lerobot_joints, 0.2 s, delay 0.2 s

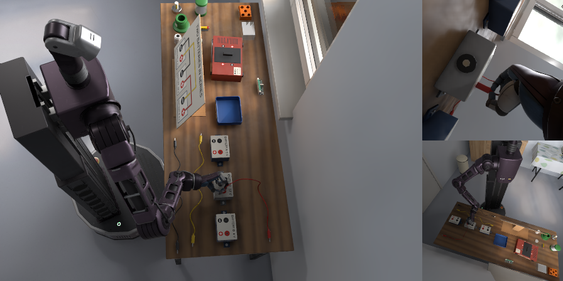R joints 1 57 -59 101 -57 -69 47, 390 -361 83, 48 -83 -29, 87 49 4, 0, tips 13 31 89, 16 44 91, 5 38 53, -9 36 47, -18 35 42. Torso joints 726. Base. Camera 90 -630 1503, 22 31 -92, 90 -43 7
{"j1.pos": 0.9, "j2.pos": 57.0, "j3.pos": -59.4, "j4.pos": 101.2, "j5.pos": -57.2, "j6.pos": -69.0, "j7.pos": 46.9, "grip.pos": 0, "thumb_x.pos": 13.2, "thumb_y.pos": 31.4, "thumb_z.pos": 89.5, "index_x.pos": 15.8, "index_y.pos": 44.1, "index_z.pos": 91.4, "middle_x.pos": 5.4, "middle_y.pos": 37.5, "middle_z.pos": 53.2, "ring_x.pos": -8.5, "ring_y.pos": 35.5, "ring_z.pos": 46.8, "little_x.pos": -18.3, "little_y.pos": 35.2, "little_z.pos": 42.4, "t1.pos": 726.0, "forward.pos": 0.0, "left.pos": 0.0, "turn_left.pos": 0.0}

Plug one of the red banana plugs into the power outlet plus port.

{"j1.pos": 0.9, "j2.pos": 56.4, "j3.pos": -59.6, "j4.pos": 99.7, "j5.pos": -57.5, "j6.pos": -68.3, "j7.pos": 47.7, "grip.pos": 0, "thumb_x.pos": 17.2, "thumb_y.pos": 46.6, "thumb_z.pos": 80.7, "index_x.pos": 19.8, "index_y.pos": 28.1, "index_z.pos": 80.4, "middle_x.pos": 5.4, "middle_y.pos": 37.0, "middle_z.pos": 53.6, "ring_x.pos": -8.6, "ring_y.pos": 35.6, "ring_z.pos": 46.7, "little_x.pos": -17.9, "little_y.pos": 34.8, "little_z.pos": 42.7, "t1.pos": 725.3, "forward.pos": 0.0, "left.pos": 0.0, "turn_left.pos": 0.0}
